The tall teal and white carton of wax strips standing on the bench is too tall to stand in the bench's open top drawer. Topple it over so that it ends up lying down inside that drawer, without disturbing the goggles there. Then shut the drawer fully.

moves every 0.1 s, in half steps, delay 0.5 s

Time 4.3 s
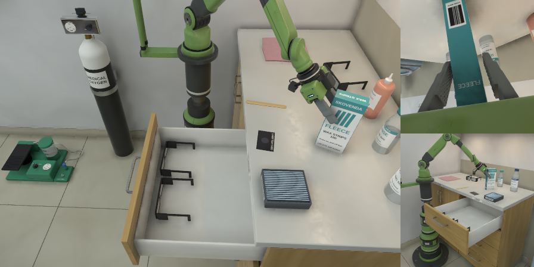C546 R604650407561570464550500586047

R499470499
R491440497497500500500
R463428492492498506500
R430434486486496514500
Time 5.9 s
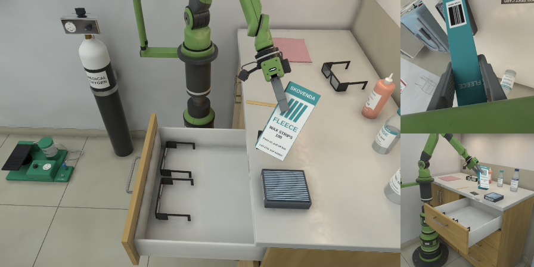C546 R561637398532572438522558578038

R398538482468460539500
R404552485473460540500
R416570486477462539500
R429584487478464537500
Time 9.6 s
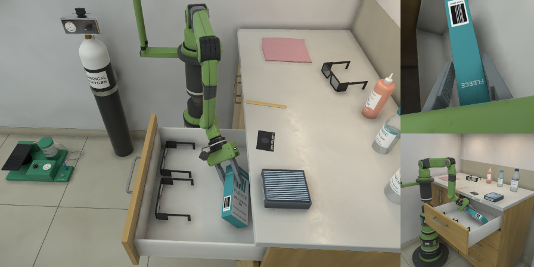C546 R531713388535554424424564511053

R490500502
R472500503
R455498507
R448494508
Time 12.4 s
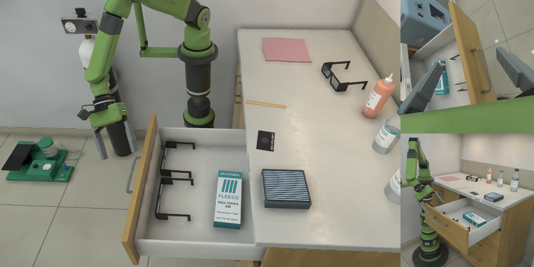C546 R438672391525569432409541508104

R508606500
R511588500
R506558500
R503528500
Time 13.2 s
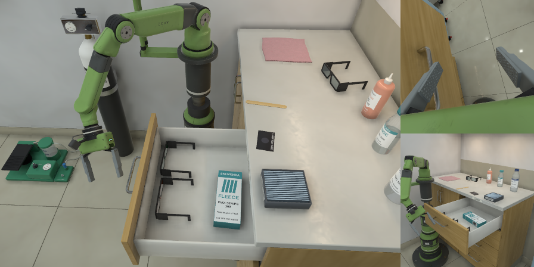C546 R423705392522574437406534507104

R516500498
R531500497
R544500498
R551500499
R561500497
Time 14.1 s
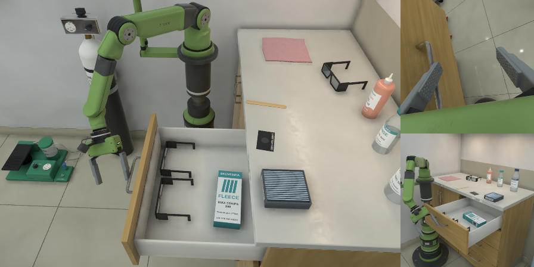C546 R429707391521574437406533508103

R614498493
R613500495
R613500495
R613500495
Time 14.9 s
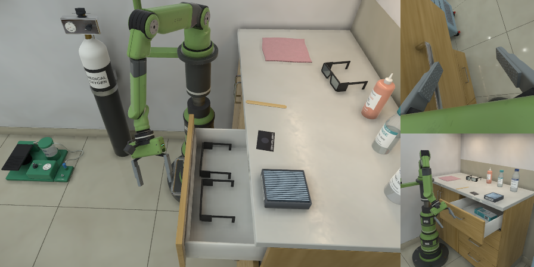C546 R465707389521575437406533508103

R605498495
R590498495
R576498496
R561500497
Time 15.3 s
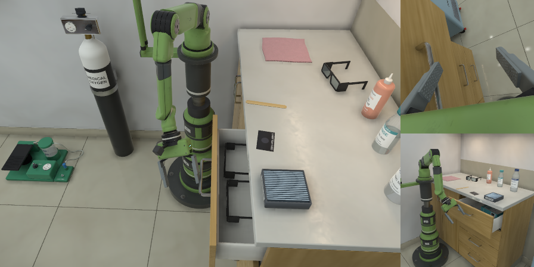C546 R490707388521575437406533508103

R552500497
R540500499
R532498498
R518498498
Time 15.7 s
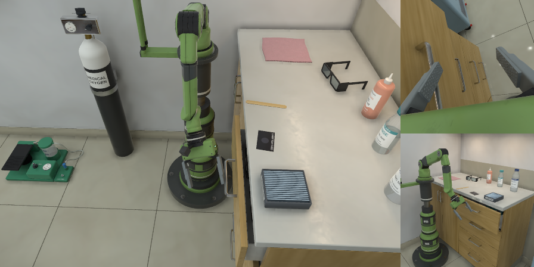C546 R509707387521575437406533508103

hold
hold
hold
R475484515
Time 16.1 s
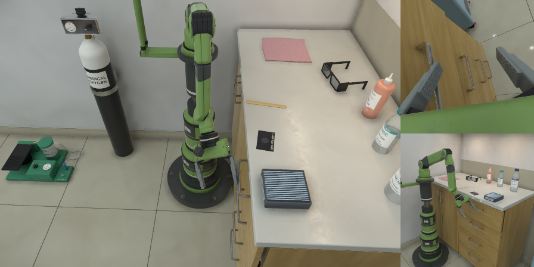C546 R519707387521575437406533508104

R451466528
R431452537
R427450538
R433454535
R444462529
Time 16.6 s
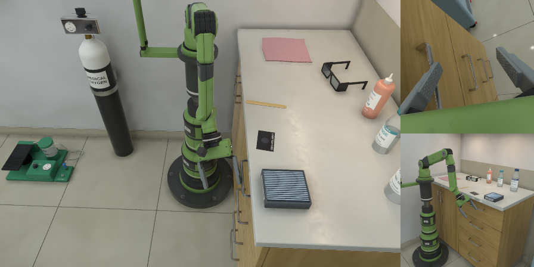C546 R520707386522574437406533507104

R466478518
hold
hold
hold
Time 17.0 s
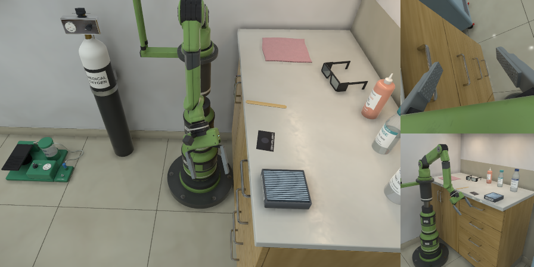C546 R509698393522574437406533507104

hold
hold
hold
hold
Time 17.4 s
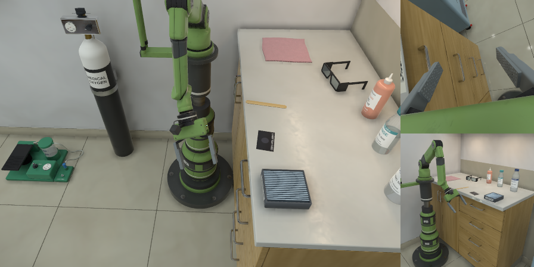C546 R501693397522574437406534507104

hold
hold
hold
hold
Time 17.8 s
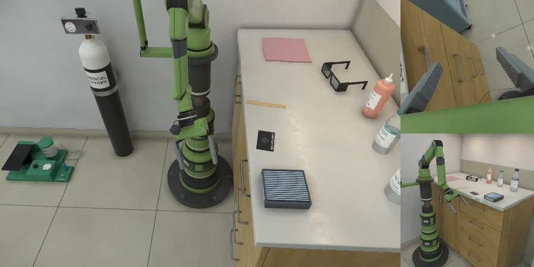C546 R501693397522574437406533507104

hold
hold
hold
hold
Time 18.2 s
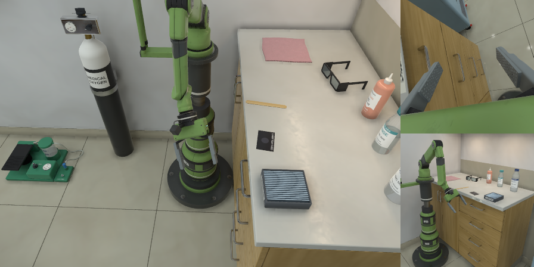C546 R501693397522574437406533507104

done
